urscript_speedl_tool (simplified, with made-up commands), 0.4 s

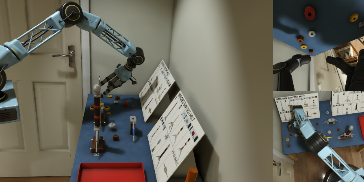R -122 676 1720, -53 82 20, -52 -13 -84, 45, tips 0 -35 158, 30 125 157, 0 33 160, -30 124 157. Camera 791, 2 37 93, 100 -4 0

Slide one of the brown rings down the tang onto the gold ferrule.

speedl(in_tool([-0.153, -0.074, 0.204, -0.11, 0.08, -0.15]), a=5)
rq_move(181)
set_thumb([0.000, 0.000, 0.000])
set_index([0.000, 0.000, 0.000])
set_middle([0.000, 0.000, 0.000])
set_ring([0.000, 0.000, 0.000])
